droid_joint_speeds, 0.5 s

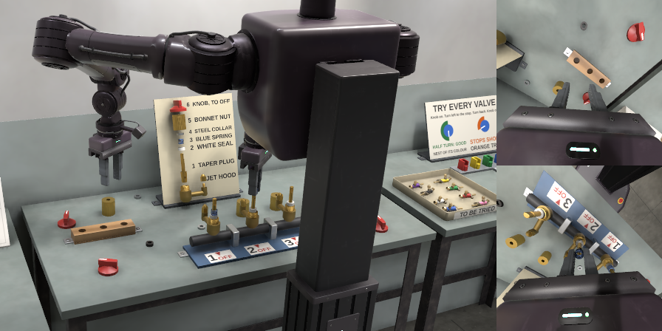R joints 89 7 -112 120 -71 -12 157, 264 4 156, 0 0 -100, -70 72 0, 16. L joints 99 61 -123 103 -64 -1 -16, 442 327 155, 0 0 -100, -55 83 0, 37. Torso joints 846. Base. Camera -1121 741 896, 82 -42 -40, -43 -90 6

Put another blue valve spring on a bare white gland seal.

[-0.11, -0.02, -0.11, -0.11, 0.09, -0.12, -0.09, 0.89, 0.00, 0.00, 0.00, 0.00, 0.00, 0.00, 0.00, 0.67, 0.000, 0.000, 0.000, 0.000]
